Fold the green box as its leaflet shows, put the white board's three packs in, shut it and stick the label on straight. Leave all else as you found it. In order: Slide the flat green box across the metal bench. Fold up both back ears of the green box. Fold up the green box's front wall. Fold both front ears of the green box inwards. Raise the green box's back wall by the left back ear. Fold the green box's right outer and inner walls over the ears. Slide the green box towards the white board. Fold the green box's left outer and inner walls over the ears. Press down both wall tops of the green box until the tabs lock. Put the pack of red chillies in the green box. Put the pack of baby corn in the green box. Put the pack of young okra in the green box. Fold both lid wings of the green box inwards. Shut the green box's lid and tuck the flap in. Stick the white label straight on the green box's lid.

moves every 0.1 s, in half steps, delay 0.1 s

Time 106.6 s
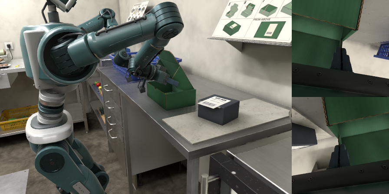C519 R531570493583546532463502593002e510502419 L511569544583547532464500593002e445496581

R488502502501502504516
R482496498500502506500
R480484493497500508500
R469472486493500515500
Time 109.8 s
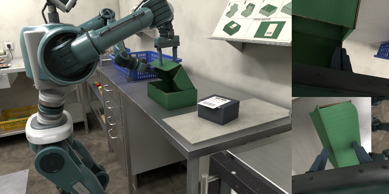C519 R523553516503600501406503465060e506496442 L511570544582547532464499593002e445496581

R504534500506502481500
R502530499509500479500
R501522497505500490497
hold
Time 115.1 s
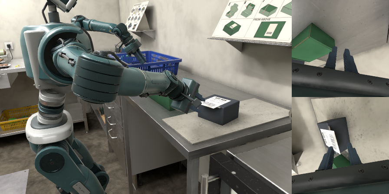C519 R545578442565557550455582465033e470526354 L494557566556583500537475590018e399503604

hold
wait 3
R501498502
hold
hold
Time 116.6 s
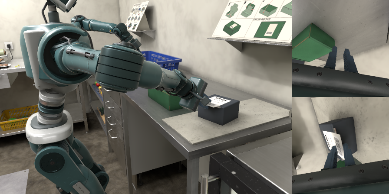C519 R553579447565558549454582466013e481523360 L494557566556583500537475590018e399503604

hold
hold
R500500500500500500488
R500498500
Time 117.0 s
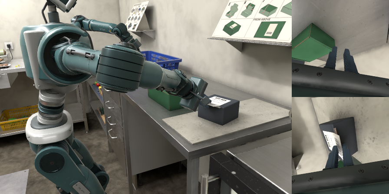C519 R554579447565557549454582466012e481523360 L494557566556583500537475590018e399503604

hold
hold
hold
hold
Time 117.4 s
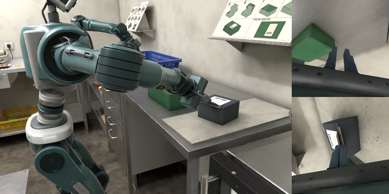C519 R554577448567555550456583467000e481523360 L494557566556583500537475590018e399503604

hold
hold
R497502497
R497490497
R500470500
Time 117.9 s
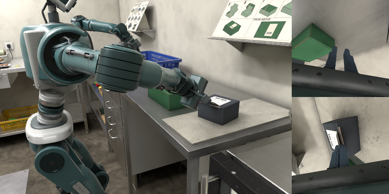C519 R554577448566556550455583466000e480523360 L494557566556583500537475590018e399503604

R506454504
R512450508
R515452511
R514452510
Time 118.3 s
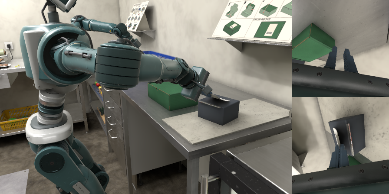C519 R555568449565557549454582466000e480521360 L494557566556583500537475590018e399503604

R510452515499502498500
R488460547499506498500
R465470584501510497500
R454478603501510497500
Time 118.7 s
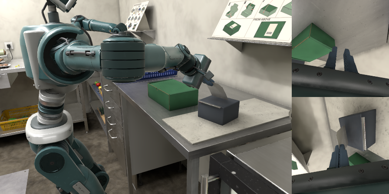C519 R556559454567557548454582466000e484518363 L494557566556583500537475590018e399503604

R451484606502510499500
R450492605502512499500e575468596
R452496604501512502500e572470610
R452498604501512502500e563470621
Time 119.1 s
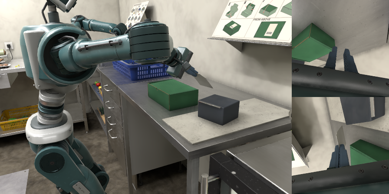C519 R546555476571556543452583471000e499512379 L494557566556583500537475590018e399503604

R451500606501512502500
R452502604501512502500
R451504602499510503500
R456516592498508501500
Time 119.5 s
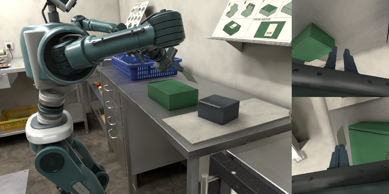C519 R535555498574557536449582476000e510507407 L494557566556583500537475590018e399503604

R464526574500508500500e506504605
R480518542e500504562
R492506514
hold
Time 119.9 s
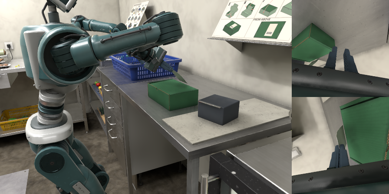C519 R528558514576557531447582478000e512508429 L494557566556583500537475590018e399503604

hold
R502514499
R500528500
R490534495
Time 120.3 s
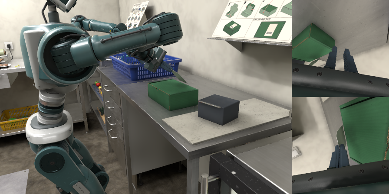C519 R528559514576557532447582478000e512509429 L494557566556583500537475590018e399503604

R480534493
R477538490
R477540491
R480540493
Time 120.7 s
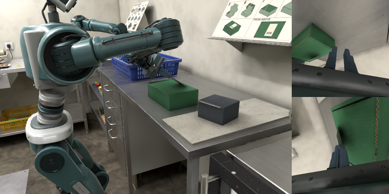C519 R525567512576557532447582478000e513513430 L494557566556583500537475590018e399503604

R485536495
R490530495
R494524496498500505513
R502512499489500521500
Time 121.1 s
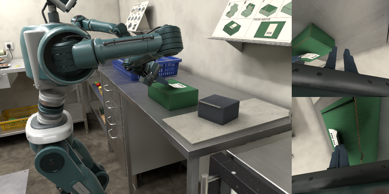C519 R521575511576557532448582478000e513518432 L494557566556583500537475590018e399503604

R507502502481500541523
R511496502478500553500
R510500505475500559519
R512502504474500561500
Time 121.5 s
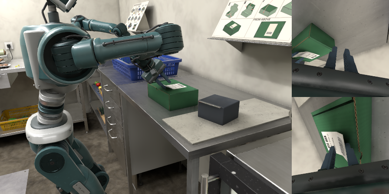C519 R522576511558578524429563470027e513516429 L494557566556583500537475590018e399503604

R510506505476500560516
R508510503478498555500
R505512502479498551500
R498516501482500543500
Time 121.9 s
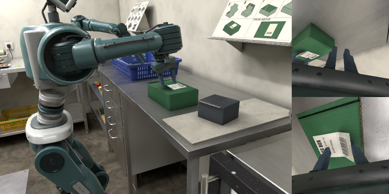C519 R525577512520598508410521462052e513517433 L494557566556583500537475590018e399503604

R496518500487500533500
R496512500494500517500
R497506499
R497508499
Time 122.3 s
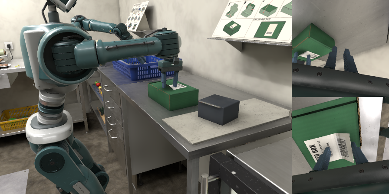C519 R524579512495600499408495461052e512521440 L494557566556583500537475590018e399503604

hold
R497508499498500501512
R492508497498498501500
R492510495498498501518
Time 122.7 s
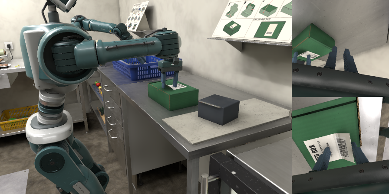C519 R524579512496600498408495461058e512521440 L494557566556583500537475590018e399503604

R489508493
R489510493500500500512
R486508492
R492506495
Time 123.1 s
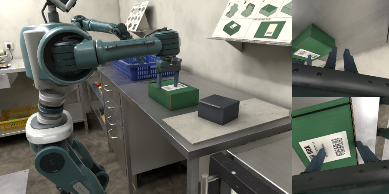C519 R522579511496600498408496460084e512520438 L494557566556583500537475590018e399503604

R499494496501500497500
R511482500502500493500
R538482511503500490500
R555494522503500492500
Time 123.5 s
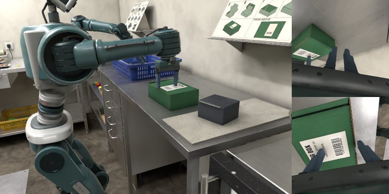C519 R522578511499600500408499460085e512519437 L494557566556583500537475590018e399503604

R541518519502500495500
R515534507502500495500
R501528502500500500500
R497512499498500505488
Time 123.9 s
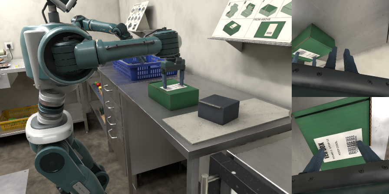C519 R530580514504600501408504460085e512521440 L494557566556583500537475590018e399503604

R500498500
R500482500501498502462
R497480499
R497486499500500500500
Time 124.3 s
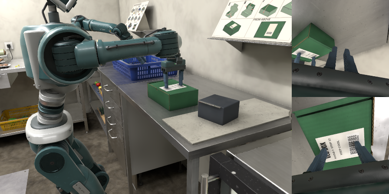C519 R530579514502600501408502460067e512520441 L494557566556583500537475590018e399503604

R500498500
R500506500
R499520498501500497500
R500530500
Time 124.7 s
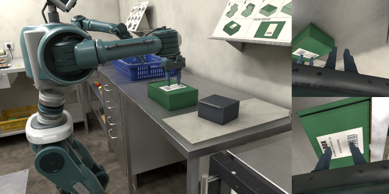C519 R530577514502600501408502460047e512520441 L494557566556583500537475590018e399503604

R500522500500500500500
R500512500498500505488
R500498500
R497484499499500503467
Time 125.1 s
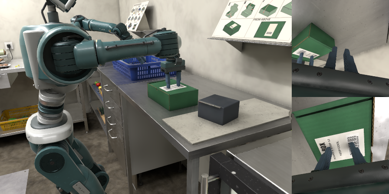C519 R530580514503600501408503460043e512521441 L494557566556583500537475590018e399503604

R498478501501500497500
hold
R500498500500500500500
R500506500
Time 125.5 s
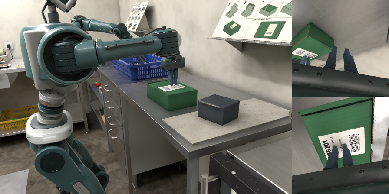C519 R530577514503600501408503460010e512519440 L494557566556583500537475590018e399503604

R500520500502500499500
R500530500501500497500
R500524500498500501500
R500514500496500506500
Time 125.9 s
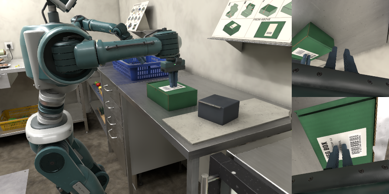C519 R530580514504600502408504460010e512521440 L494557566556583500537475590018e399503604

R498514501498500507500
R498516501500500504500
hold
hold
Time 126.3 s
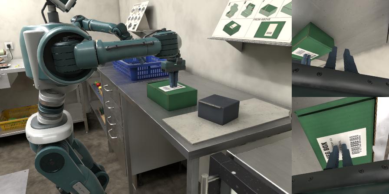C519 R530580514501600501408502460010e512521441 L494557566556583500537475590018e399503604

R500488500499500503513
R499462496499500503525e499472496
R498440484501496497500
R494438466503492492527
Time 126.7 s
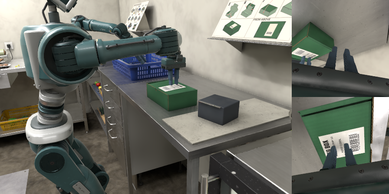C519 R530575513501600500408501460025e512519441 L494557566556583500537475590018e399503604

R488444440505488490500
R487450420505484485521
R485452409506482483500
R482456413504482483500
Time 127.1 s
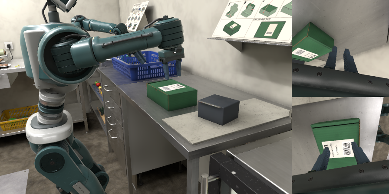C519 R527563500510599504413511451060e513511426 L494557566556583500537475590018e399503604

R488472445502488489500
R495492482
R500500500
hold
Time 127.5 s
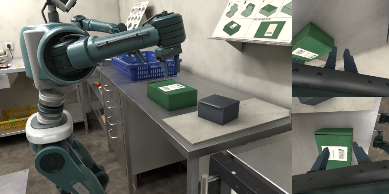C519 R525559490517598507418518445060e511508412 L494557566556583500537475590018e399503604

hold
hold
hold
hold
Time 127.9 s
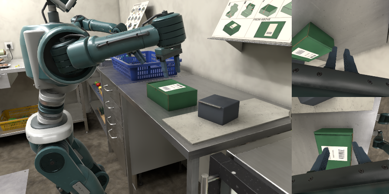C519 R525559490516598507418517446060e511508412 L494557566556583500537475590018e399503604

hold
hold
hold
hold
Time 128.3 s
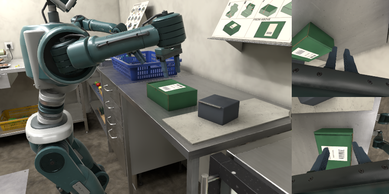C519 R525559490516598507418517446060e511508412 L494557566556583500537475590018e399503604

hold
hold
hold
hold
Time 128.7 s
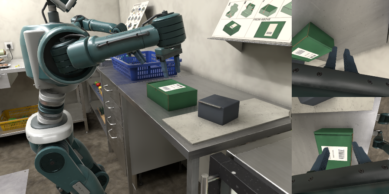C519 R525559490516598507418517446060e511508412 L494557566556583500537475590018e399503604

done
